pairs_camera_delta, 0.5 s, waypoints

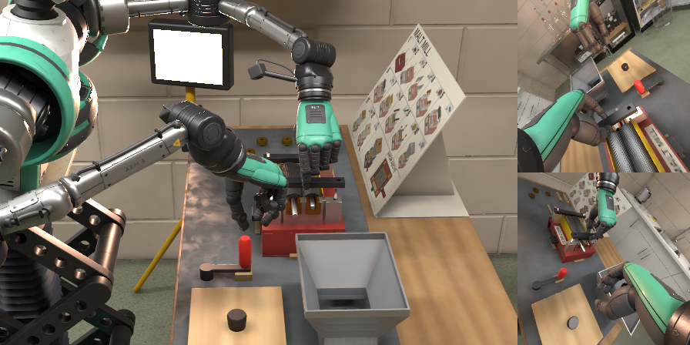R -9 71 1218, -1 87 49, 80 -29 52, 18, tips 15 31 124, 23 63 125, 6 64 125, -10 40 66, -21 39 60. L 84 10 1412, -1 87 49, -3 -49 87, 4, tips 15 -34 124, 15 -61 125, 7 -45 63, -10 -42 56, -22 -42 51. Base. Camera 858, 0 -87 -49

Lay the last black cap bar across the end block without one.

R: position x=+0 y=+0 z=+0 grip=+1 thumb thumb_x=+0 thumb_y=+1 thumb_z=+0 ring ring_x=+0 ring_y=+0 ring_z=+0 little little_x=-1 little_y=+0 little_z=+0 | L: position x=-1 y=+5 z=+2 rotation rx=-0.1 ry=-0.1 rz=-0.1 grip=-4 thumb thumb_x=+2 thumb_y=-17 thumb_z=-6 index index_x=+3 index_y=+18 index_z=-7 middle middle_x=+0 middle_y=+1 middle_z=+0 ring ring_x=+0 ring_y=+0 ring_z=+0 little little_x=+0 little_y=+0 little_z=+0
